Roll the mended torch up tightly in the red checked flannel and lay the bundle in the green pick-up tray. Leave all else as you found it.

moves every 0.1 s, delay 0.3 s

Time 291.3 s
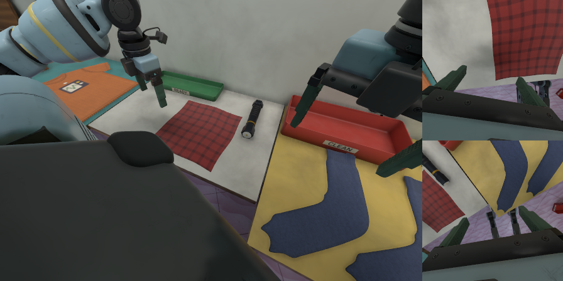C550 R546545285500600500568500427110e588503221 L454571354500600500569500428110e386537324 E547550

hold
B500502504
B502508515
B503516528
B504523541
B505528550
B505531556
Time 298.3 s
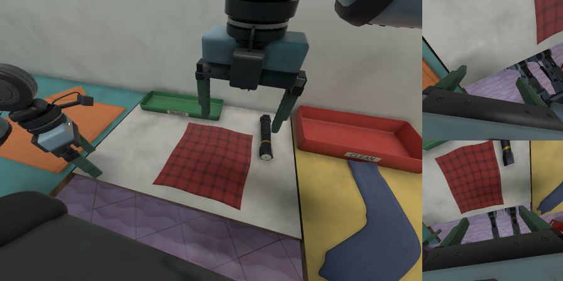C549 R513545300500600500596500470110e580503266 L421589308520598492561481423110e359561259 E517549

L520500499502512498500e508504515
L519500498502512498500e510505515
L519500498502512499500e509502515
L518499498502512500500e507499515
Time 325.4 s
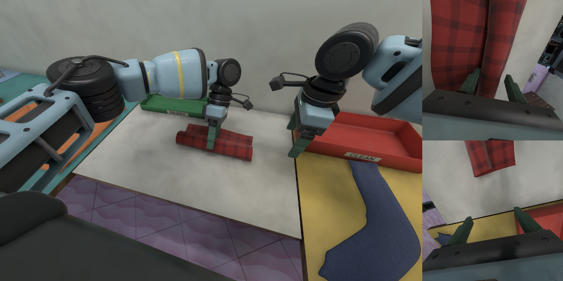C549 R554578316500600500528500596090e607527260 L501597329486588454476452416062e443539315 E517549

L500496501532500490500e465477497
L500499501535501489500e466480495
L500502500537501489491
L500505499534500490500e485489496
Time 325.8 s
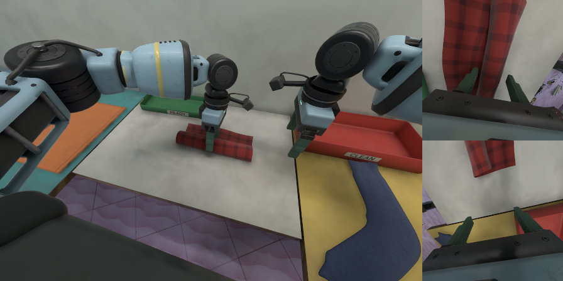C549 R554577316500600500528500596090e607527260 L501595330495599485473485405062e433533315 E517549

L500507499529500491460e492494498
L500505499519501494460
L500502500508501497490
L500503501501500500490
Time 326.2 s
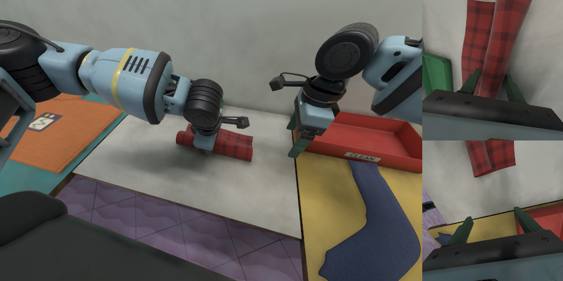C549 R554578316500600500528500596090e607527260 L501596330510592537474539412046e421526313 E517549

L500502501499500501490
L500502501492500503500
L500500502482499506500
L500499502472499509500e509505503
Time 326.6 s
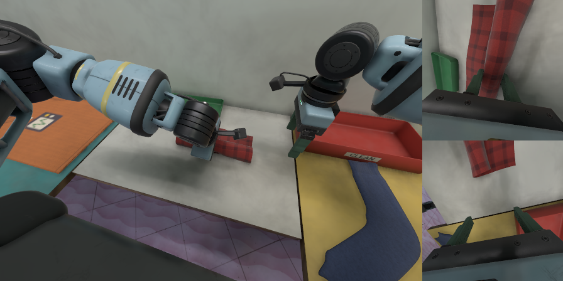C549 R554577316500600500528500596090e607527260 L502597330515586548476551417040e420526313 E517549

L501497502465500511500
L501498501464500511500
L501499501466500510500
L502499501469500509500
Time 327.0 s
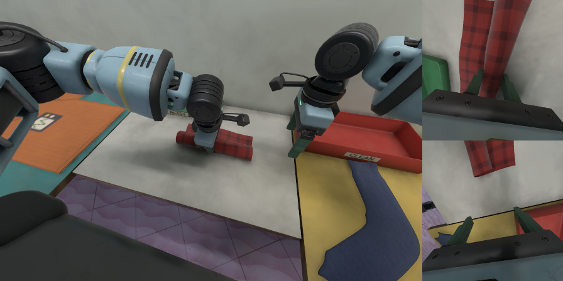C549 R554578316500600500528500596090e607528260 L501597331505598519473520406040e422527314 E517549

L501501501473500508500
L501501501479500506518
L500501501487499504500
L500499500497499501522
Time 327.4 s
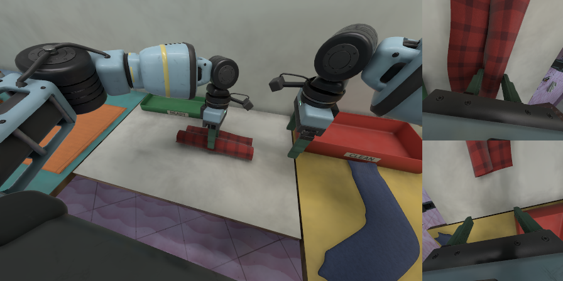C549 R554578316500600500528500596090e607528260 L502597331490594468473467410040e436534315 E517549

L500497500509500498500e487488501
L499495501519500495500
L499496501527500492500
L500496501531500490500
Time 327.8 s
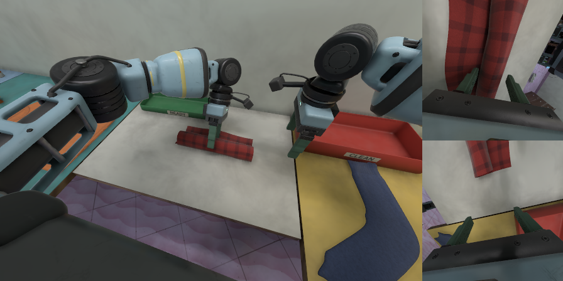C549 R554578316500600500528500596090e607528260 L502597331487588454475452416062e444539315 E517549

L499499501533500490500e467480496
L499502501536500490500e474478494
L500505500534501490491
L500507499530501491500e491493497
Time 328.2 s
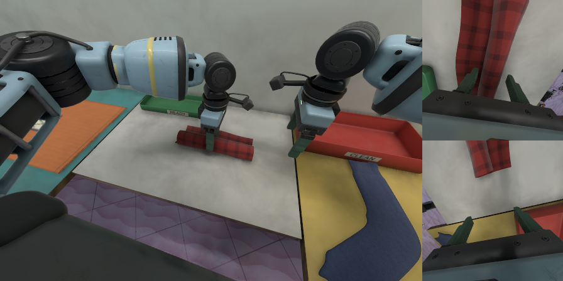C549 R554577316500600500528500596090e607527260 L502595331498600496472496404062e430530315 E517549

Re501497500 L500506499522500493460
L501502499510500496460
L501500501503500499490
L500501501500500500490
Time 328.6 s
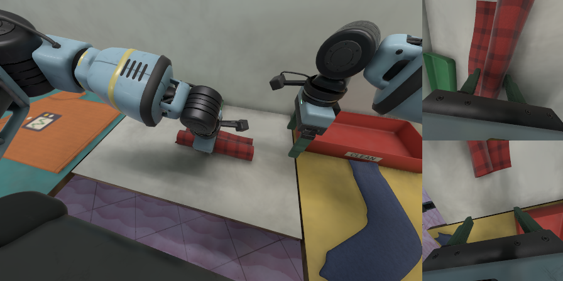C549 R554577316500600500528500596090e607527260 L502596331512589543475545414046e422522313 E517549

L500500500500500500490
hold
hold
hold
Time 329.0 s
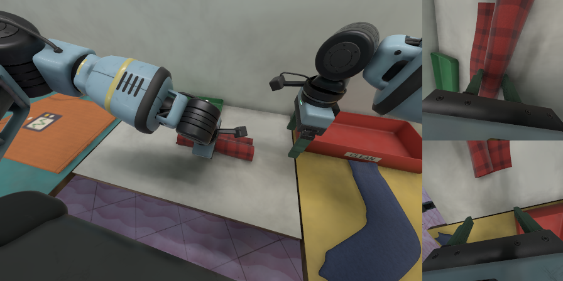C549 R554577316500600500528500596090e607527260 L502597331514587548476550417041e422523313 E517549

hold
L500499501490500503500
L500497501479500506500
L501496502471500509500e509509503
Re500500501 L501495501466500510500e518514505
L501497500465500510500
